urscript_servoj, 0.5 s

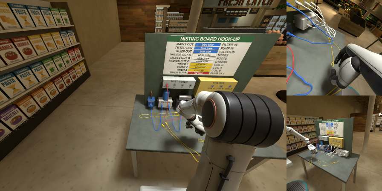R joints 9 14 122 -68 55 116, 539 -208 904, 17 -1 -99, -13 -99 -1, 11, tips 24 44 155, 25 90 157, 9 61 105, -14 57 94, -30 55 85. Torso joints 502. Base. Camera 28 160 1584, 81 3 -59, 4 -100 0
servoj([0.1600, 0.2423, 2.1309, -1.1883, 0.9643, 2.0185])
rq_move(235)
set_thumb([0.024, 0.044, 0.155])
set_index([0.025, 0.090, 0.157])
set_middle([0.009, 0.061, 0.105])
set_ring([-0.014, 0.057, 0.094])
set_little([-0.030, 0.055, 0.085])
set_torso([0.502])
set_base([0.000, 0.000, 0.0000])

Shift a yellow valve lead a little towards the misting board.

servoj([0.2608, 0.3403, 2.2200, -1.3393, 0.8312, 2.2251])
rq_move(234)
set_thumb([0.024, 0.043, 0.155])
